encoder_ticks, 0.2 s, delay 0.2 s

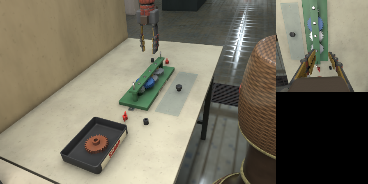R joints 2 30 27 84 1 38 -103, 649 -22 163, 0 1 -100, 98 18 0, 50. Torso joints 351. Base. Camera 83 808 571, 52 -65 -55, -81 -58 -8
2074,2388,2359,3007,2055,2480,874,50,351,0,0,2048

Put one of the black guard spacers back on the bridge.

2156,2478,2317,2896,2051,2541,795,50,351,0,0,2048
